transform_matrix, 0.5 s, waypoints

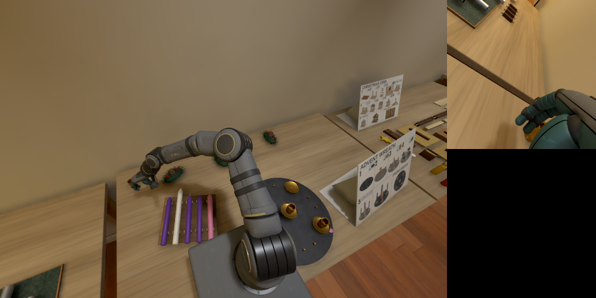R 492 309 93, -1 0 -100, 35 94 0, 47, tips 13 10 104, 18 69 105, 3 69 105. Base. Head -22 48. Camera 13 130 766, 62 -25 -74, -37 -93 0
matrix: -0.938 0.346 -0.014 0.492 0.346 0.938 0.002 0.309 0.014 -0.004 -1.000 0.093; gripper: 0.047; thumb: 0.013 0.010 0.104; index: 0.018 0.069 0.105; middle: 0.003 0.069 0.105
base: 0.000 0.000 0.000
head: -0.383 0.837

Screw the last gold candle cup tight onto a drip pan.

matrix: -0.877 0.481 -0.001 0.590 0.481 0.877 -0.002 0.385 0.000 -0.002 -1.000 0.078; thumb: 0.013 0.009 0.104
